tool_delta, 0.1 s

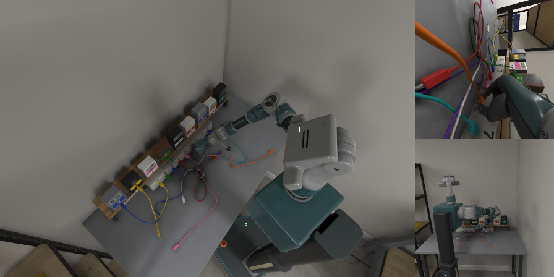R -76 1081 631, -57 73 37, -57 -3 -82, 3, tips 16 35 124, 16 61 125, 7 45 63, -10 43 56, -22 41 51. Base. Camera 1119, 0 83 55, 100 0 0

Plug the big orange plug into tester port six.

R495498505503500495497t503532485i506468484m500500500r500500500l500500500 B500500500
